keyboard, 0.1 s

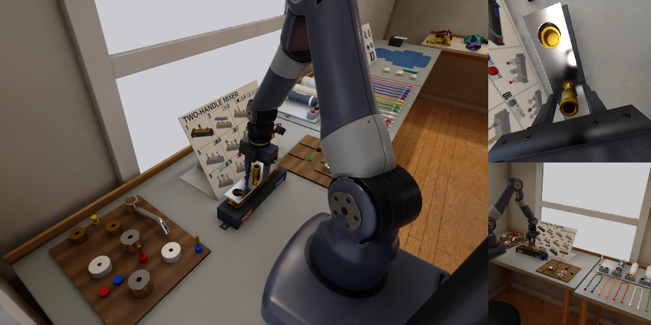R 58 551 658, 0 100 0, 81 0 -58, 53. Base. Camera 655, 2 61 79, 100 -3 0

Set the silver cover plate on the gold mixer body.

> f1 x11
